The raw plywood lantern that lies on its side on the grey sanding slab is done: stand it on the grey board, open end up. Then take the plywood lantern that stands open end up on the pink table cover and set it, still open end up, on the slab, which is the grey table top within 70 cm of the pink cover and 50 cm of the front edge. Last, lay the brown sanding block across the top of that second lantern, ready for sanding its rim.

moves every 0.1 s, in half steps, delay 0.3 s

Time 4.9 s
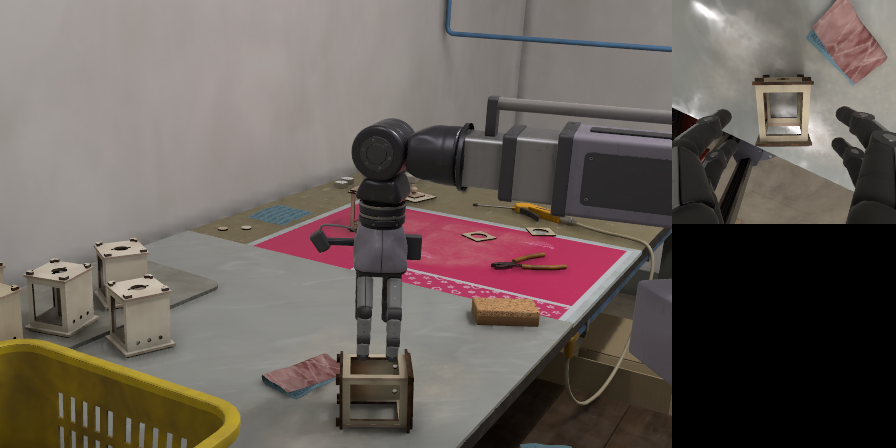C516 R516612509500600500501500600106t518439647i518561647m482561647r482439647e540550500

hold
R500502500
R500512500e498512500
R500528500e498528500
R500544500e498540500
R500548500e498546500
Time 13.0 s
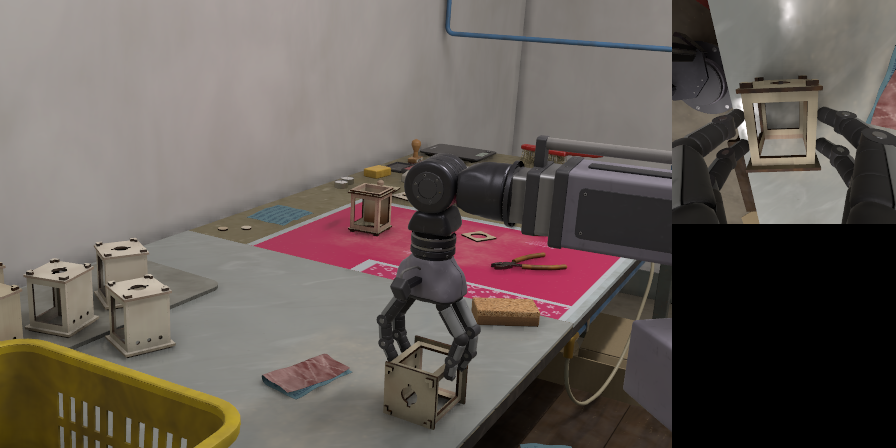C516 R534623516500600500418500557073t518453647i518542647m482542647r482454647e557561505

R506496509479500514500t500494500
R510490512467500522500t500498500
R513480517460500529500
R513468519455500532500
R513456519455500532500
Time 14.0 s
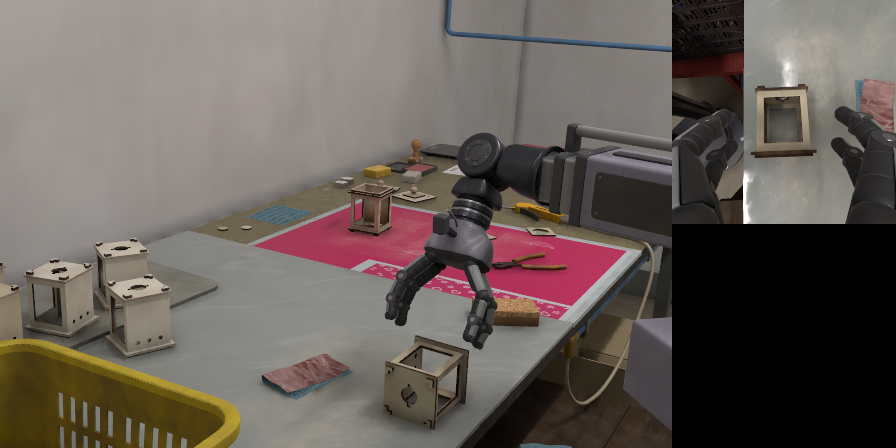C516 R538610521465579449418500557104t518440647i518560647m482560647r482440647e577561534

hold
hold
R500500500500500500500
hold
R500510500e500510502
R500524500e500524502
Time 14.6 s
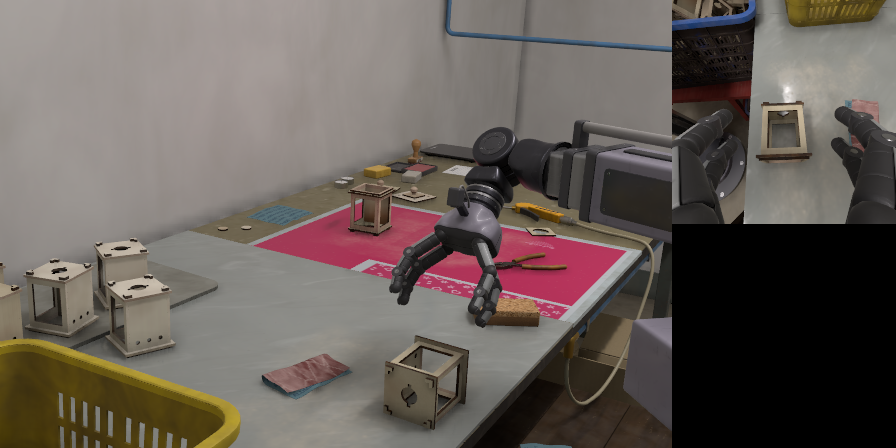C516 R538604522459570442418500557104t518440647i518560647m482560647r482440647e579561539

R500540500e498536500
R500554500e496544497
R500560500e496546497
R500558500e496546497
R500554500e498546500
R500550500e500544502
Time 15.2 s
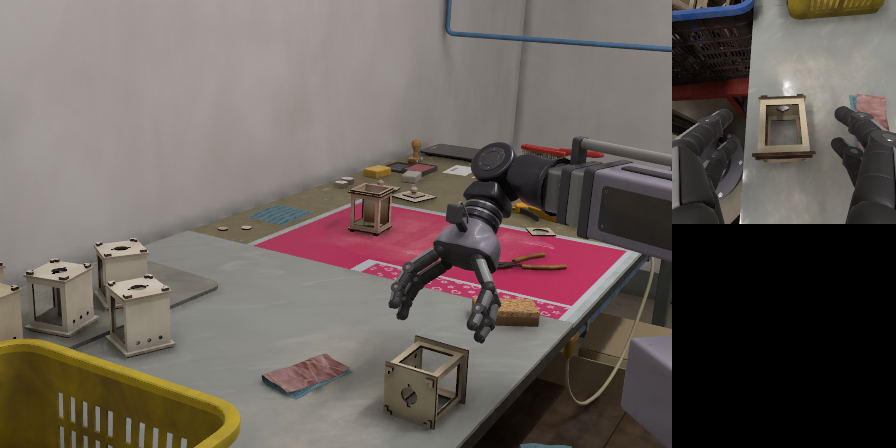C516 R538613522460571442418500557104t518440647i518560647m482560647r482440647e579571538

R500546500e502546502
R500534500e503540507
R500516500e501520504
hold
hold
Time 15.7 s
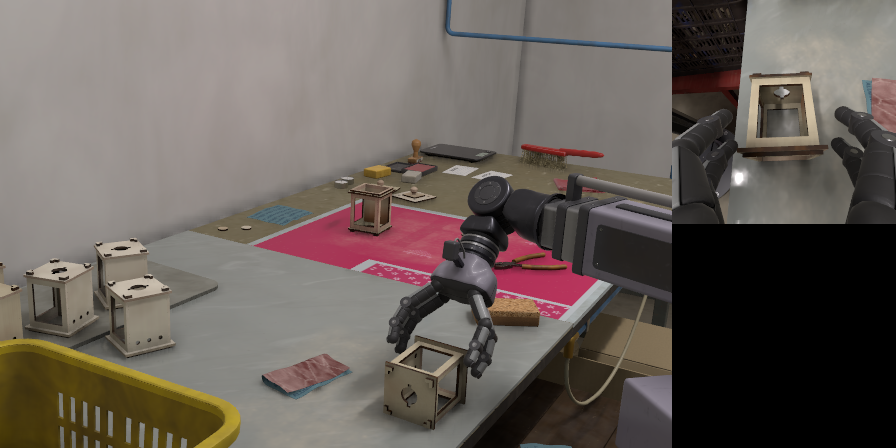C516 R538626522460571442418500557104t518440647i518560647m482560647r482440647e579583539

hold
hold
Rt500506500i500495500m500495500r500504500
Rt500512500i500489500m500489500r500510500
Rt500512500i500489500m500489500r500511500
Ri500489500m500489500r500511500
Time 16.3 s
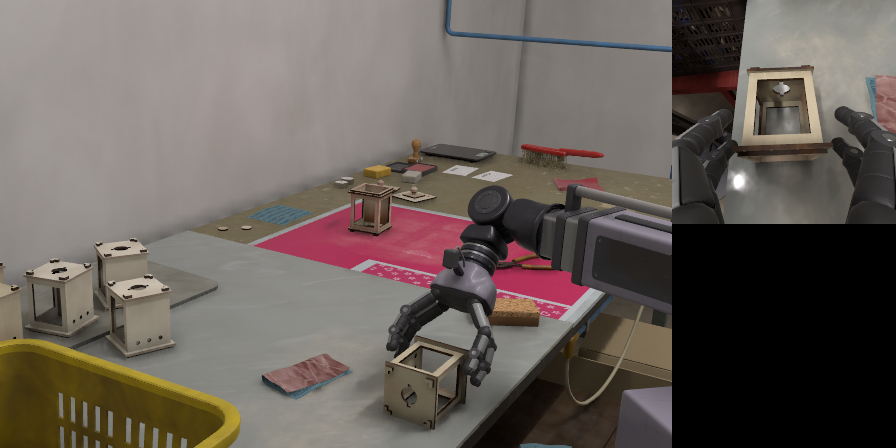C516 R538627522459570442418500557102t518441647i518559647m482560647r482440647e579584539

Rt500504500i500488500m500489500r500511500
Rt500503500i500488500m500488500r500511500
Rt500505500i500488500m500499500r500506500
Rt500507500i500499500m500504500r500497500
Rt500497500i500499500m500498500r500501500
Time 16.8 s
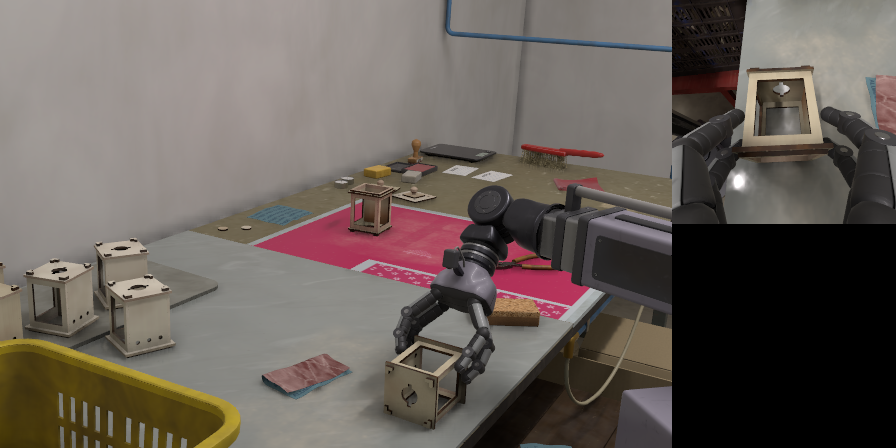C516 R538627522459570442418500557072t518454647i518541647m482543647r482456647e579584539

Rt500501500i500491499m500489499r500509499
Rt500505499i500483497m500482498r500516498
Rt500510499i500481496m500481497r500519497
Rt500510499i500483497
Rm500485498r500519498
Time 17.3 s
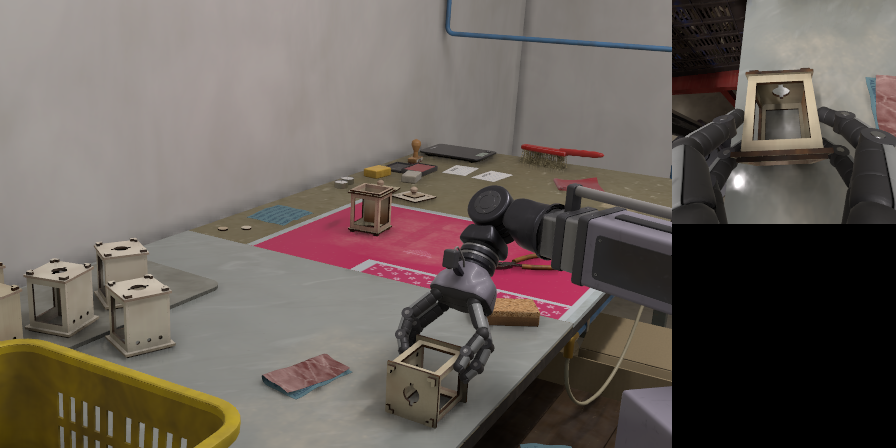C516 R538627522459570442418500557068t518455647i518539647m482540647r482456647e579584539

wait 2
R500496500
R500482500e500484502
R500466500e500466502
R500452500e502458502
R500448500e501454504
R500452500e500454502
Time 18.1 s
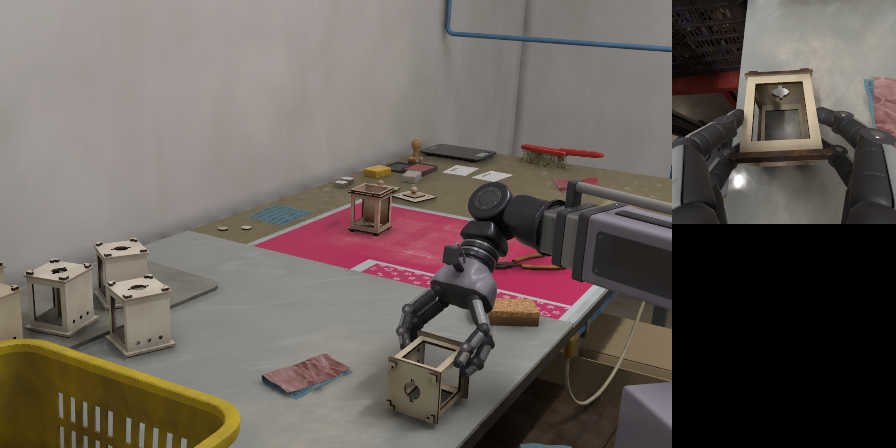C516 R538623522459570441418500557067t518455646i518538646m482539646r482456646e579580539

R500464500e498462500
R500482500e500480500
hold
hold
R500500500
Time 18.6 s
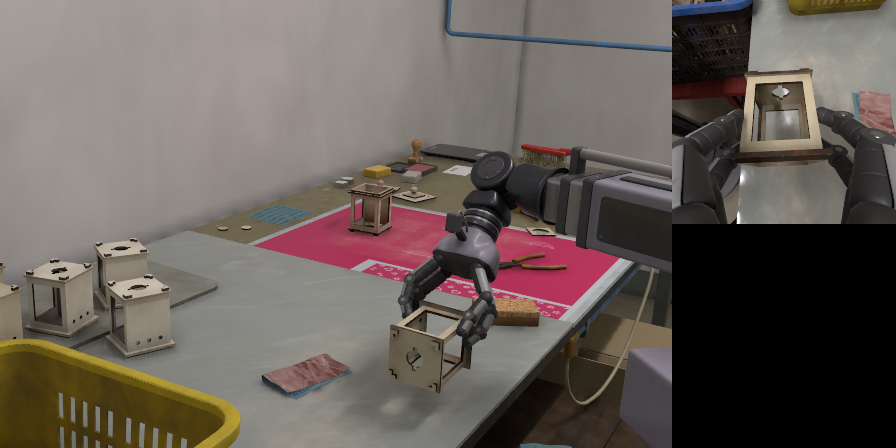C516 R538613522459570442418500557067t518455646i518538646m482539646r482456646e579570539

hold
R498498502500500502500
R474492509505496515500
R443486519513492529500
R414480534520490543500
R397476547527490548500
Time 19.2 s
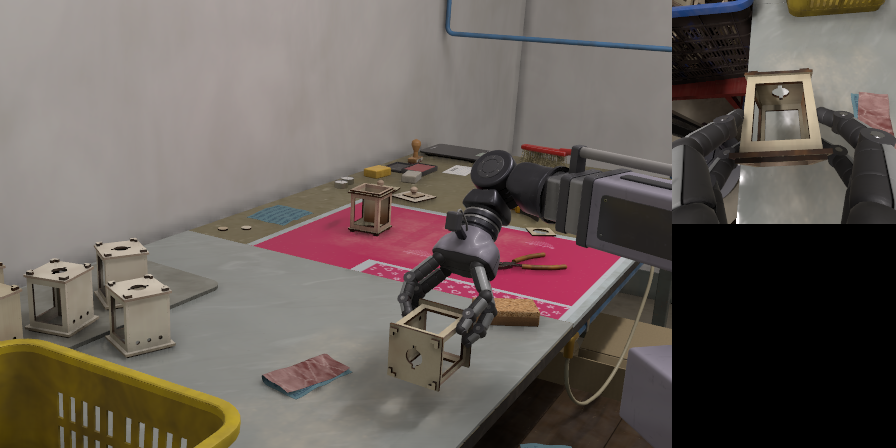C516 R536612523457569442417496556067t518455646i518538646m482539646r482456646e579570539

R392478560533492547500
R394482569538496544500
R399484578541498539500
R402488582544498533500
R403492589547498528500
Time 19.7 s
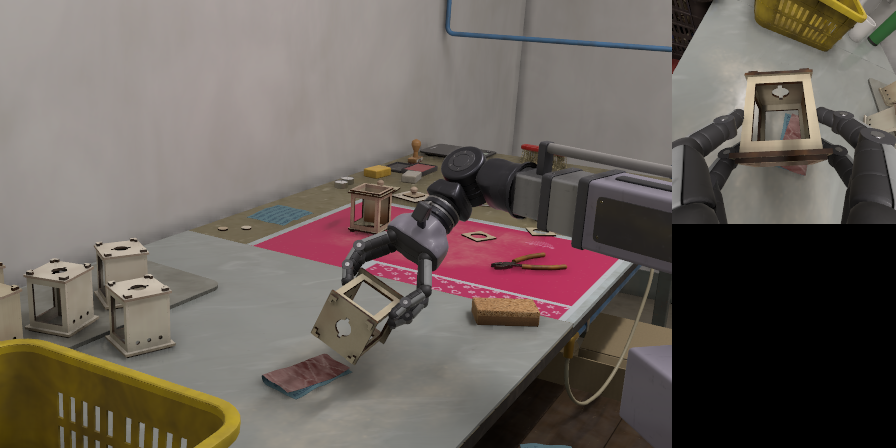C516 R510607536435561454424451542067t518455646i518538646m482539646r482456646e567570546

R409494590549500522500
R412498594551498518500
R416500593553496513500
R417504598556496507500
R419506600558494504500
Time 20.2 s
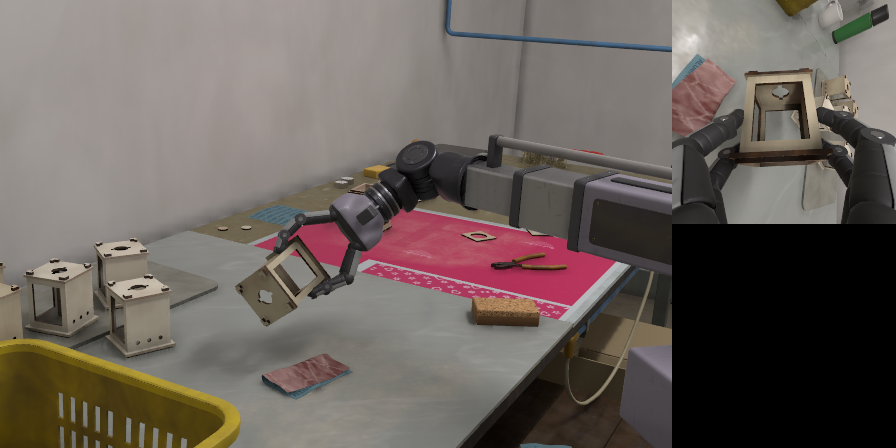C516 R484605559421557477439422512067t518455646i518538646m482539646r482456646e550570556

R421510600562490498500
R421512600563488492500
R425516601564484486500
R427518602565480480500
R427520598564478474500
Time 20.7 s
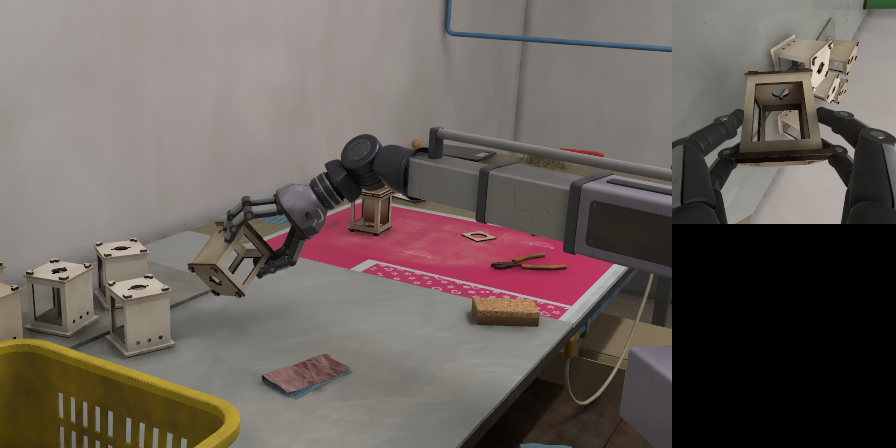C516 R461608587421561503442427464067t518455646i518538646m482539646r482456646e529570568

R428520596561474469500
R434520587555472468500
R442520576545474468500
R454516556534480472500
R470512539522486480500
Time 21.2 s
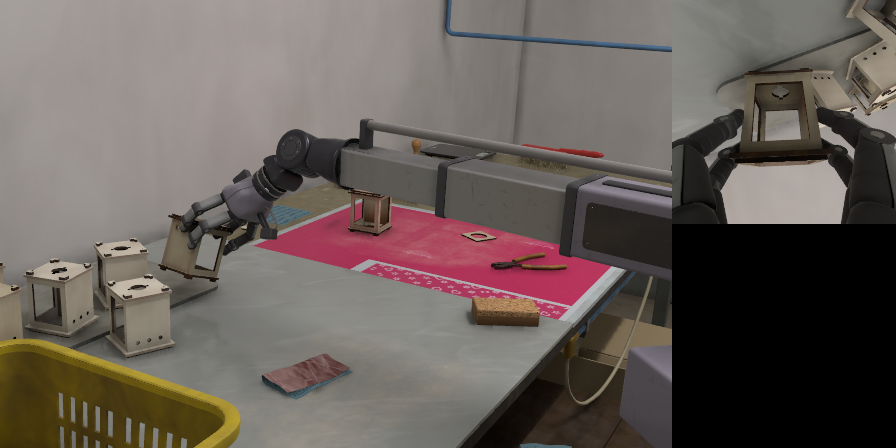C516 R443613613433570524445474421067t518455646i518538646m482539646r482456646e503570582

R486504520513492488500
hold
hold
R500500498
R500508500e500508498
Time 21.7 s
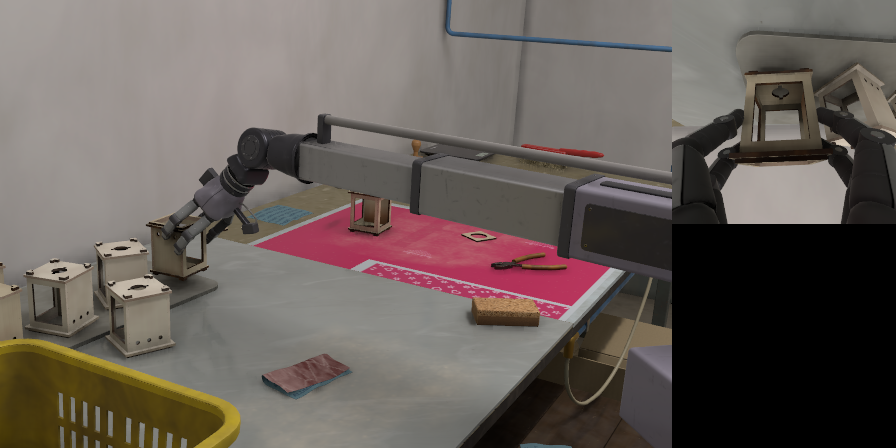C516 R435616622441575530453498412067t518455646i518538646m482539646r482456646e491570587

R500522500e500522500
R500532500e500534498
R500528500e500530498
R500514500e500516498
Re500504498
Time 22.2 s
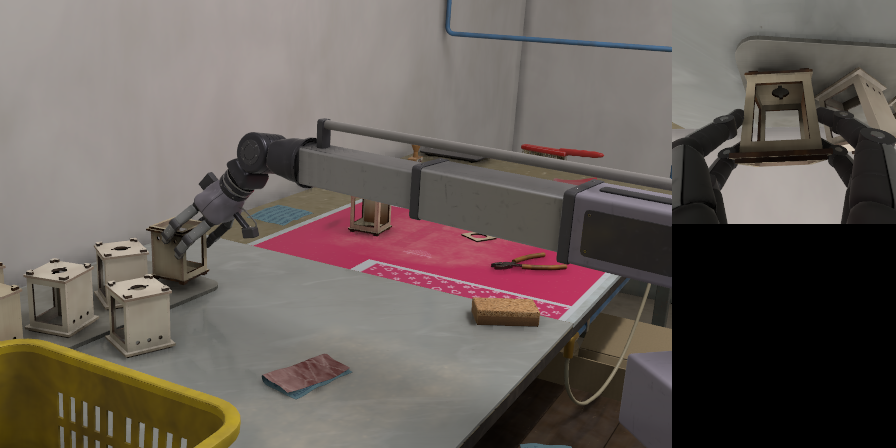C516 R435620622441575530452498412067t518455646i518538646m482539646r482456646e491574587

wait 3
Rt500505500i500492499m500492499r500510499
Rt500499500i500499500m500499500r500500501
Ri500501500m500501500r500499500
Rt500498500i500501500m500501500r500499500
Rt500498500i500502500m500502500r500499500
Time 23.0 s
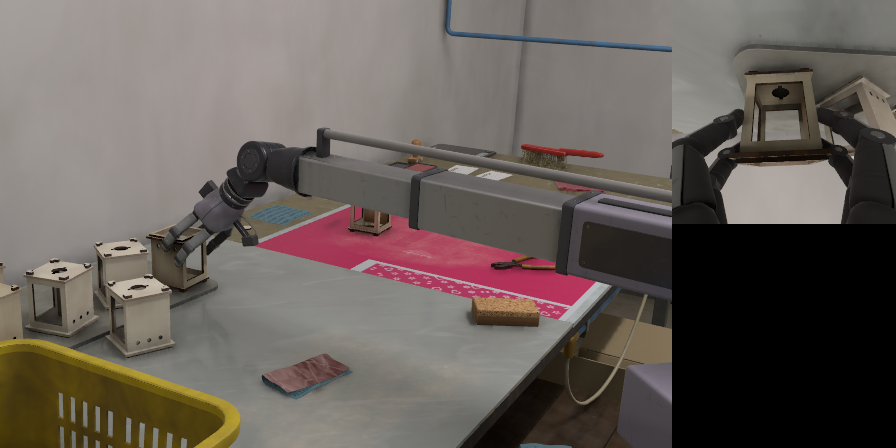C516 R435622622441575530452498412068t518454647i518539646m482540646r482455647e491576587

Rt500497500i500503500m500503500r500498500
Rt500493500i500513500m500513500r500492500
Rt500488500i500517500m500517500r500487500
Rt500487500i500520500m500519500r500484500
Rt500489500r500489500
Rt500495500
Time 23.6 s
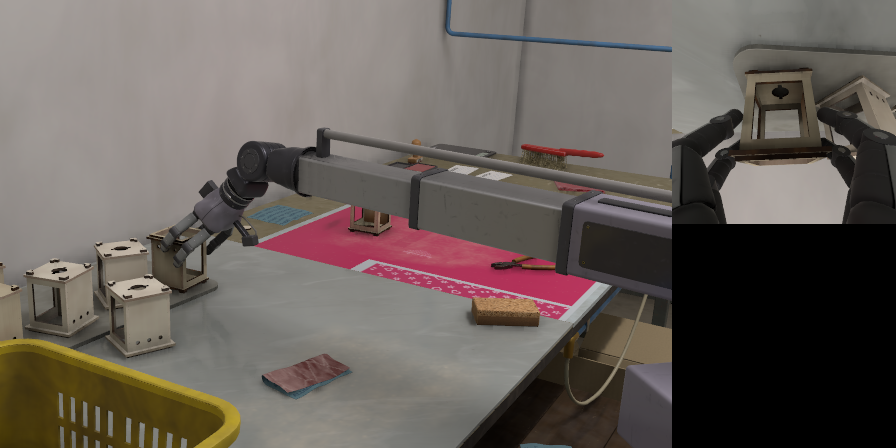C516 R435622622441575530452498412083t518448647i518547647m482548647r482450647e491576587

hold
Rt500501500
hold
hold
hold
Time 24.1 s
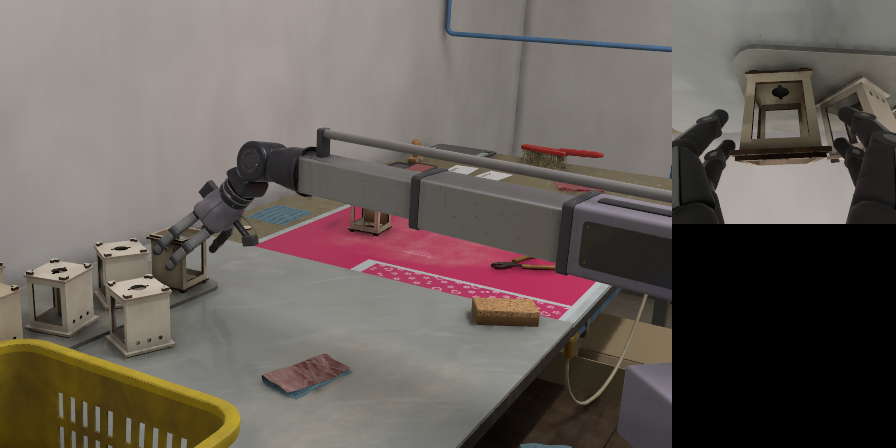C516 R435622622441575530452498412111t518436647i518563646m482563647r482437647e491576587

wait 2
R500474502507502518500
R502446511509504538500
R522426533502516553500
R539420561490530559500
R555432582476538558500
R564448597463540554500
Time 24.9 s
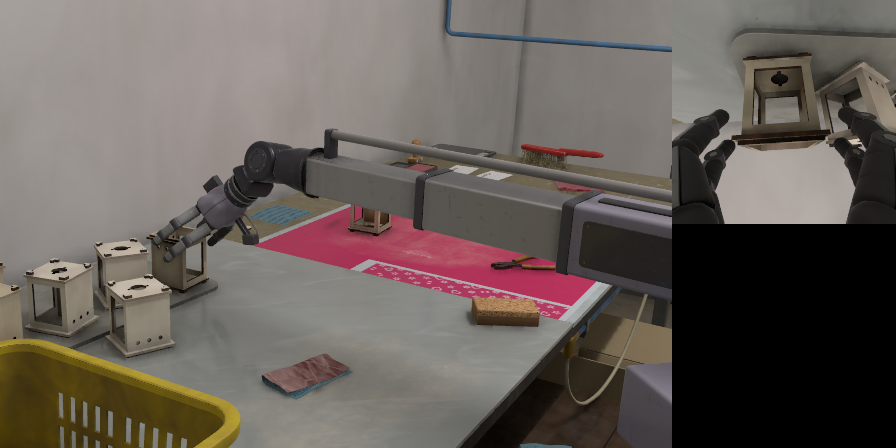C516 R436614624430562534451492413110t518437647i518563646m482563647r482437647e500576587

R569466604454540548500
R569478604450538545500
R569486604447536542500
R569492602443534542500
R569498595443530540500
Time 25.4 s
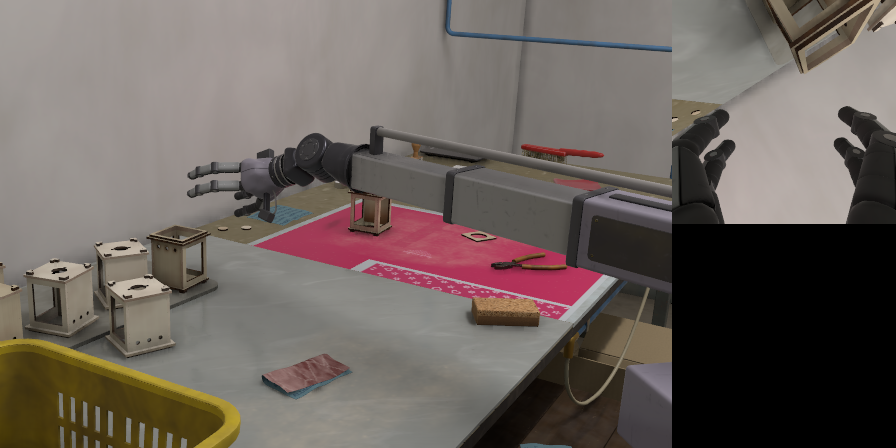C516 R451599647421539547440443444110t518437647i518563646m482563647r482437647e518576602

R569500595441530539500
R572502596439530539500
R571504592440528537500
R575506593439528539500
R576506591440528537500
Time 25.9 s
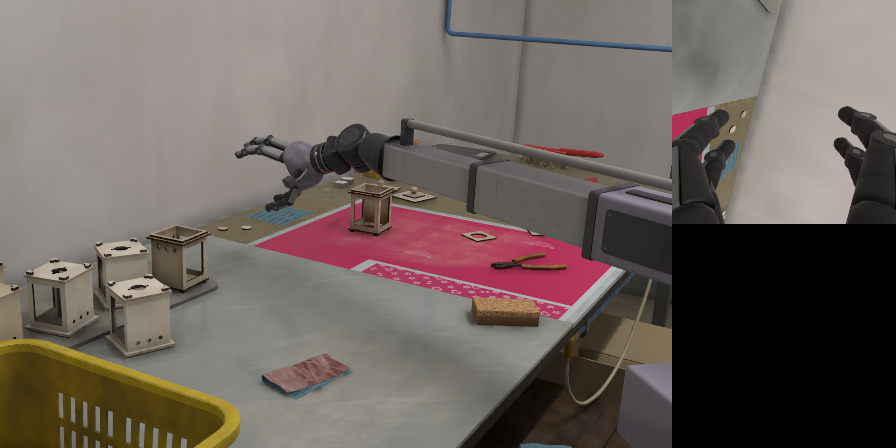C516 R469598674422536550459409502110t518437647i518563646m482563647r482437647e533576625

R578506589438528536500
R578504587436526536500
R580506581436526534500
R585506582436526534500
R588506581436526536500
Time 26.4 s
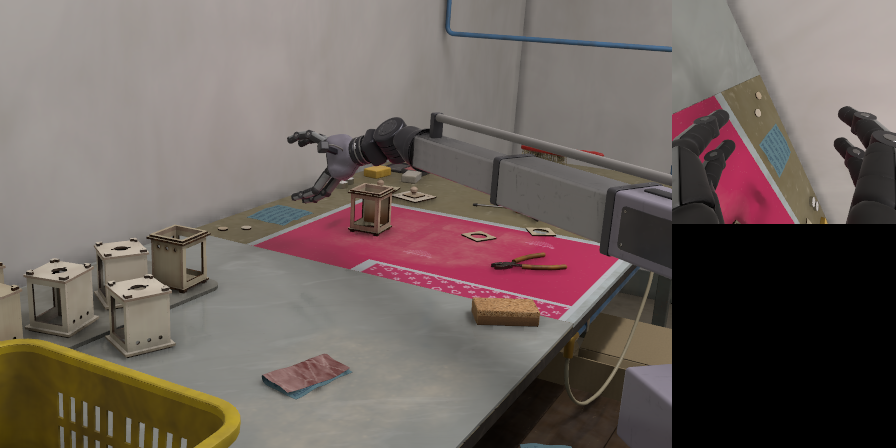C516 R489599698421538549498419559110t518437647i518563646m482563647r482437647e550576649

R585504576438526534500
R582504568443524531500
R578504560447522528500
R556502544461516521500
R539502530473510513500
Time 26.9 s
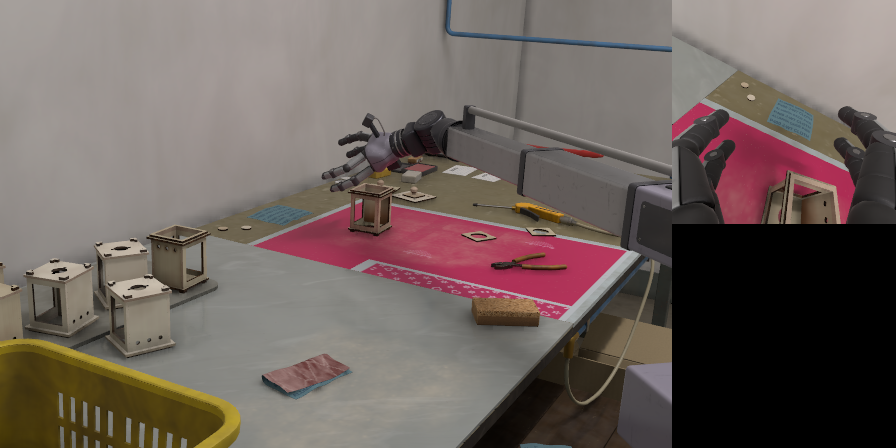C516 R511601720420541544534470589110t518437647i518563646m482563647r482436647e571576671

R520500514486506507500
R507500505
hold
hold
R500516500496500491500t500504500i500496500m500496500r500504499
